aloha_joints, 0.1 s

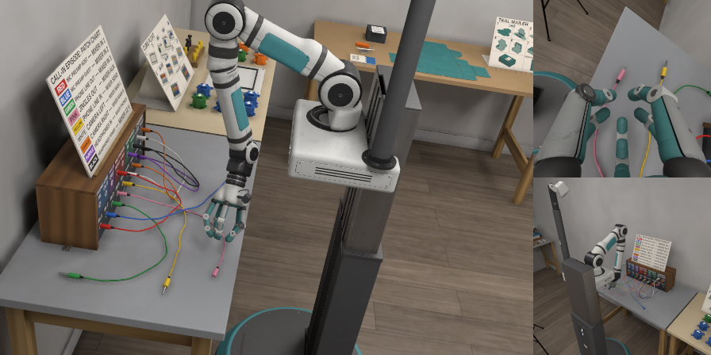R joints -2 60 139 -59 -46 83, 321 167 78, 10 62 -78, 90 -39 -19, 39, tips 0 -28 147, 27 -9 147, 16 23 146, -16 22 147, -26 -9 147. Torso joints 908. Camera 221 1493 1169, 0 -84 -55, -99 -8 13
[-0.040, 1.040, 2.421, -1.036, -0.803, 1.440, 0.25, 0.000, -0.028, 0.147, 0.027, -0.009, 0.147, 0.016, 0.023, 0.146, -0.016, 0.022, 0.147, -0.026, -0.009, 0.147, 0.908]

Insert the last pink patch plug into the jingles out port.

[-0.040, 1.044, 2.425, -1.072, -0.791, 1.420, 0.25, 0.000, -0.028, 0.147, 0.027, -0.009, 0.147, 0.016, 0.023, 0.146, -0.016, 0.022, 0.147, -0.027, -0.009, 0.147, 0.908]
